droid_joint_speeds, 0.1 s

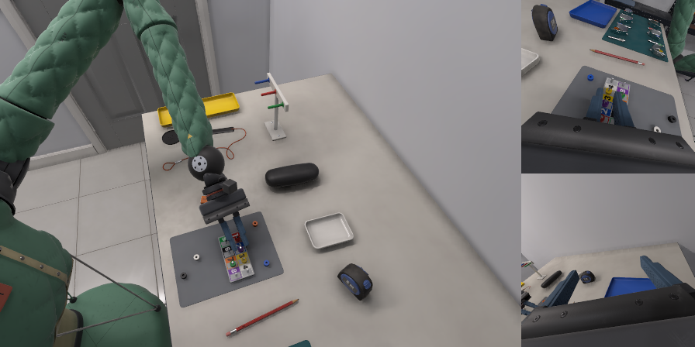R joints 31 36 10 122 -112 70 1, 753 -376 235, 82 56 -15, 55 -83 -11, 110. L joints -51 135 39 133 -20 -2 -62, 617 44 43, 27 -80 -53, -95 -31 0, 19. Torso joints 485. Camera 632 -257 710, 8 60 -80, 99 -14 -1

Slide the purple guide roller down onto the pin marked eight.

[0.00, 0.00, 0.00, 0.00, 0.00, 0.00, 0.00, 0.00, -0.05, 0.00, 0.01, -0.01, -0.02, -0.02, -0.02, 0.83, 0.000]
